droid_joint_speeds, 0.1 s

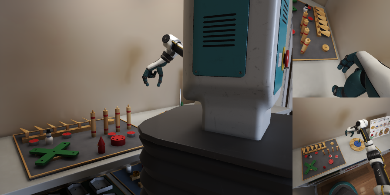R joints 41 51 71 68 -87 -41, 527 -534 1027, 5 0 -100, 87 50 5, 42, tips 15 19 125, 24 75 125, 6 75 125, -10 40 66, -22 39 59. Torso joints 377. Base. Camera -137 502 1205, 55 -81 -20, -83 -56 0

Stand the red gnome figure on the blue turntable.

[0.03, -0.01, -0.08, 0.00, 0.00, -0.05, 0.57, 0.000, 0.000, 0.000, 0.000, 0.000, 0.000, 0.000, 0.000, 0.000, 0.000, 0.000, 0.000, 0.000, 0.000, 0.000, 0.000, -0.038, 0.141, 0.44]
